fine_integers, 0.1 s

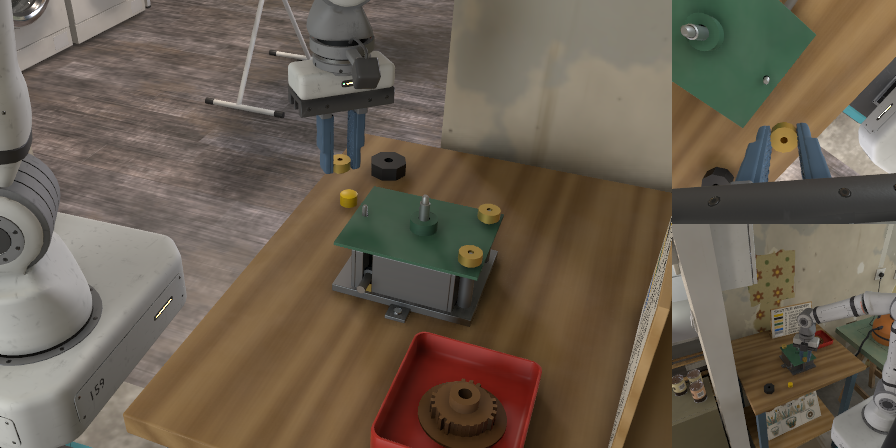R 398 193 982, -1 0 -100, -77 -64 1, 23. Base. Camera 641 -534 1412, -27 78 -56, 95 33 0
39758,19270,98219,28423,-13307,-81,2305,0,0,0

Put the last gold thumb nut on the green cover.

41664,18091,98286,30816,-5898,-63,47,8,0,0
